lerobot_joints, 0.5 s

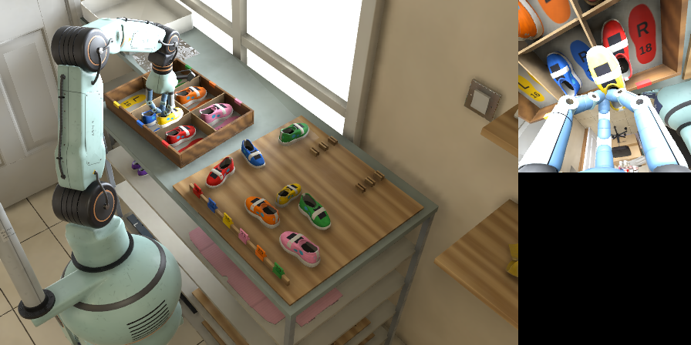R joints 63 17 100 16 64 159, 223 -386 937, 2 13 -99, -65 75 8, 1, tips 0 -8 146, 9 5 147, -6 2 146. Torso joints 165. Base. Camera -1084 316 2144, 54 -45 -71, -64 -77 1
{"j1.pos": 62.6, "j2.pos": 17.3, "j3.pos": 100.2, "j4.pos": 16.0, "j5.pos": 64.5, "j6.pos": 158.7, "grip.pos": 0, "thumb_x.pos": 0.0, "thumb_y.pos": -7.9, "thumb_z.pos": 146.0, "index_x.pos": 8.9, "index_y.pos": 5.5, "index_z.pos": 146.8, "middle_x.pos": -6.0, "middle_y.pos": 2.4, "middle_z.pos": 146.4, "t1.pos": 164.8, "forward.pos": 0.0, "left.pos": 0.0, "turn_left.pos": 0.0}

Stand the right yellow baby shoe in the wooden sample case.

{"j1.pos": 62.8, "j2.pos": 17.1, "j3.pos": 100.3, "j4.pos": 16.0, "j5.pos": 64.5, "j6.pos": 158.5, "grip.pos": 0, "thumb_x.pos": 0.0, "thumb_y.pos": 1.3, "thumb_z.pos": 140.9, "index_x.pos": -4.7, "index_y.pos": -2.7, "index_z.pos": 138.1, "middle_x.pos": 6.5, "middle_y.pos": -3.5, "middle_z.pos": 137.9, "t1.pos": 164.8, "forward.pos": 132.7, "left.pos": -0.2, "turn_left.pos": -0.3}
